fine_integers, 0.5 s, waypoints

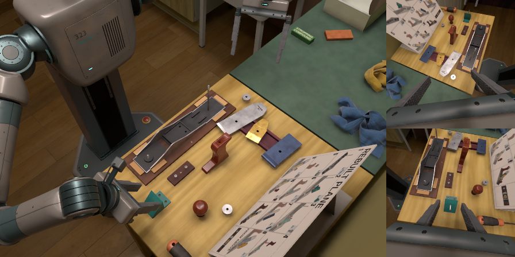R 546 -204 95, -1 51 -86, 100 1 0, 66. L 469 324 195, 25 -43 -86, -87 -50 0, 128. Base. Camera 906 -346 959, -41 37 -83, 70 71 -3
54564,-20387,9526,-19135,-19255,-5161,6616,46909,32379,19546,24277,-14100,6562,12800,0,0,0

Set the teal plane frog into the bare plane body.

54924,-20995,8341,-19312,-19196,-5216,6616,46899,32399,19547,24278,-14101,6558,12800,35,15,-2
